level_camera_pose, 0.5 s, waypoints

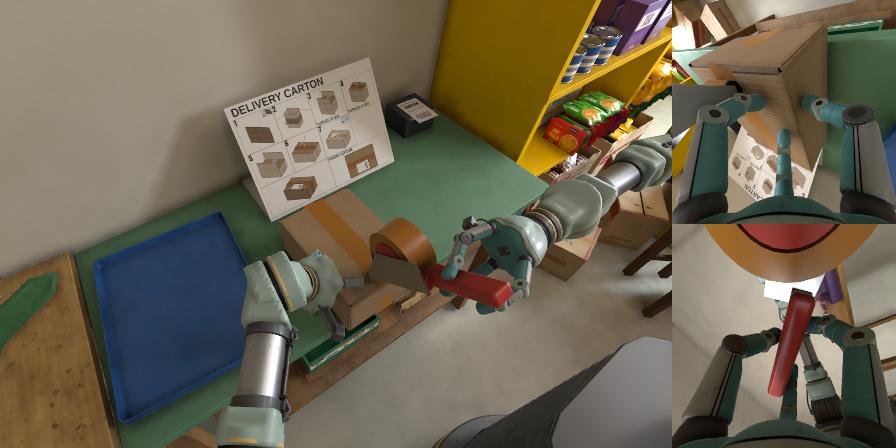R 158 437 250, -86 3 -51, 44 55 -71, 48, tips 0 -10 146, 31 15 145, -38 36 146. L -9 614 350, 34 80 49, -48 59 -65, 49, tips 0 32 147, 28 -17 147, -28 -16 147. Base. Camera 733, -1 78 63, 100 2 0
R539609313414503449544555429048t500500500i500500500m500500500 L498653338534580549452559435049t500500500i500500500m500500500 B500500500

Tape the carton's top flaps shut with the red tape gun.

R539610313414503449545552428033t500519489i499496499m492483500 L496657340534582546451557434051t500499499i513510501m504508498 B488500500
